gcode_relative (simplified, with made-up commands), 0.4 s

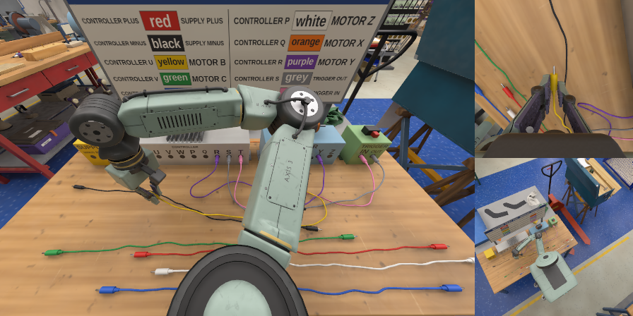R 473 239 81, 1 3 -100, 90 -43 0, 12. Base. Head 0 46. Camera 236 0 477, 69 0 -72, 0 -100 0

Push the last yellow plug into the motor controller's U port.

G91 G1 X26.2 Y11.3 Z25.5 A-0.2 B-0.3 C-16.5 S0.0
